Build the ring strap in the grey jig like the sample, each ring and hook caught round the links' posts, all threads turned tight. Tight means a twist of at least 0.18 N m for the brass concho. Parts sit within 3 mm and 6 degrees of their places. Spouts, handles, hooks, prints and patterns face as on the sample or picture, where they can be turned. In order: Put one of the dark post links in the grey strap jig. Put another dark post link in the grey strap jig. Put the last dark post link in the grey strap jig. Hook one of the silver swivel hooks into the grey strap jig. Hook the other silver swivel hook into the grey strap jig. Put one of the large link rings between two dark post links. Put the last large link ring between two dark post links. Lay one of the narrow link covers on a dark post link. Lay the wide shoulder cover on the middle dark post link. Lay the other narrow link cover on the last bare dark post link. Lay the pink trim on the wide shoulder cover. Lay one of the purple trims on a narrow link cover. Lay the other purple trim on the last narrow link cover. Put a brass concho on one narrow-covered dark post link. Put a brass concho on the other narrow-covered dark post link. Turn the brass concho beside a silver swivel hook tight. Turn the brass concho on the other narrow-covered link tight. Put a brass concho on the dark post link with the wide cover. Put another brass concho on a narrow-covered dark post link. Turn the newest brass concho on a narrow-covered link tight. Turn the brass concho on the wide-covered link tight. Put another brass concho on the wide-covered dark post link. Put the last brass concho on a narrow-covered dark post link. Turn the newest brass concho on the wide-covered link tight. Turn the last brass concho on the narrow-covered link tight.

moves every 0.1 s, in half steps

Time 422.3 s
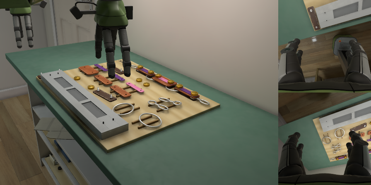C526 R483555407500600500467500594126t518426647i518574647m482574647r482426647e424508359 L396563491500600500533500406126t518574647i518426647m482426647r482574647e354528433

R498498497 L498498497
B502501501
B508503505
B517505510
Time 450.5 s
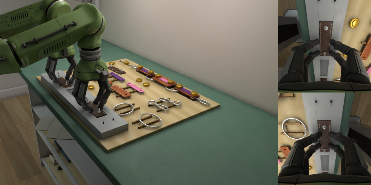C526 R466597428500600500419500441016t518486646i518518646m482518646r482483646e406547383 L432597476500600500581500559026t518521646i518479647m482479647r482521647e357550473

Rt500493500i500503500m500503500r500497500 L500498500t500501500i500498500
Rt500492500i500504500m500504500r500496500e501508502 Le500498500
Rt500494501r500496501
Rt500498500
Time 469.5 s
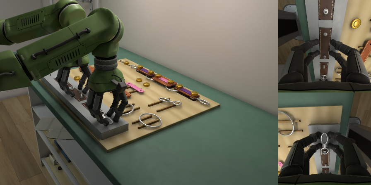C526 R479597410500600500418500442015t519484647i518515647m482515646r482485647e415551372 L448596454500600500581500559027t518522646i518478647m482478647r482522646e373548460

R499470498t500504498i500494498m500495498r500505498 L500472500t500496501i500506500m500506500r500496501
R501464502t500501500i500499500m500499500r500501500 L502466499t500496500i500506500r500495500
R511470509 L514474500500498500500i500503499m500503499
R526484521500502500500 L534486501500494500500t500494498i500508497m500508497r500491497
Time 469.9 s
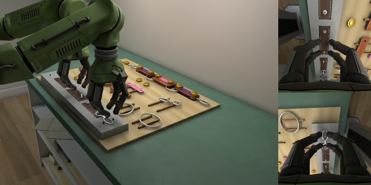C526 R480591411500600500418500442010t519486646i518513646m482513646r482487646e417548373 L449591454500600500581500559018t518518647i518484647m482484647r482518647e375545460

R550494534500506500500 L567496498500488500500t500499499i500503499m500503499r500497499
R568498543503510501500 L595500498500484500500t500496499i500506498m500506498r500494498
R577500544503510501500 L611500499500482500500t500494498i500509497m500509497r500491497
R576500540503510501500 L615498498501480497500t500493498i500510496m500510496r500490496
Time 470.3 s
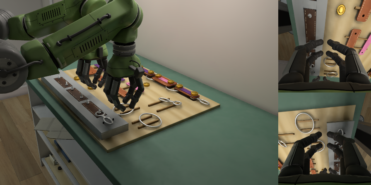C526 R492590419499600501415500447012t519486647i518514647m482514646r482486646e430548380 L467590453499600500574501567005t518512645i518491644m482491644r482510644e392545459

R568498531506512501500 L614498497501480497500t500503501i500494502m500494502r500505502
R559498522506512501500 L614496497501480497500t500506503i500490504
R553496514506510501500 L614496497501480497500
R549498508507510503500 L614498497499478496500
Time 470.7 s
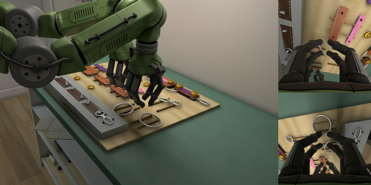C526 R506590425497600504411499454012t519486647i518514647m482514646r482486646e442549387 L491590453499600500564501577013t518515647i518486646m482486646r482514646e416541458

R544502501508512502500 L613502498499478496500m500498501
R539508493509512503500e518504505 L613504498501480497500e601448496
R530514487509510503500 L604510496501482497500
R523520484508508502500 L593514497499484496500
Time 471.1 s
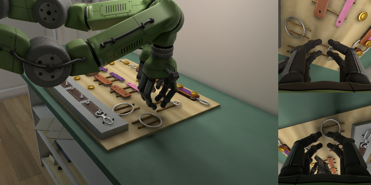C526 R515592424495599510408499461012t519486647i518514647m482514646r482486646e449549388 L514592453498600501552500585015t518516647i518485647m482485647r482515646e438530457

R513518487506506501500 L562514499499488496500
R504512492504504499500 L534508501499492496500
R498504497 L512504499
hold
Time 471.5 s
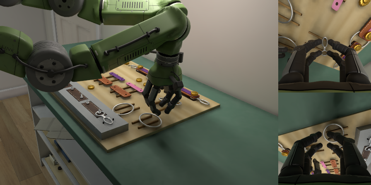C526 R517595422495599514407500464012t519486647i518514647m482514646r482486646e449551388 L524594453499600500547500588015t518516647i518485647m482485647r482515646e447523456

R497498499
hold
hold
hold
